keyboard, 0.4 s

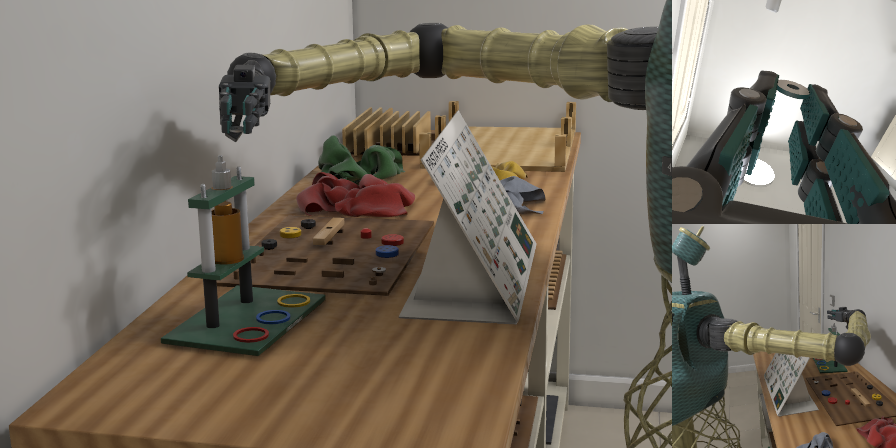R -166 306 1714, -3 10 -99, 100 5 -2, 21. Base. Camera 643, -1 27 96, 100 4 0

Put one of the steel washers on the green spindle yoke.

> a5 f46 w50 k4 e3 l2 x10
